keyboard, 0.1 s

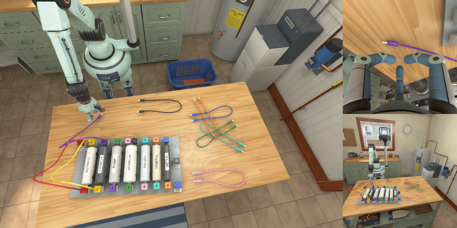R -424 866 414, -14 99 -5, -76 -14 -63, 20, tips 0 -18 132, 16 9 133, -16 9 133. Base. Camera 937, 4 90 44, 100 -4 0

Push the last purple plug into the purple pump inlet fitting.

> a3 f1 w2 k1 e6 l1 x1
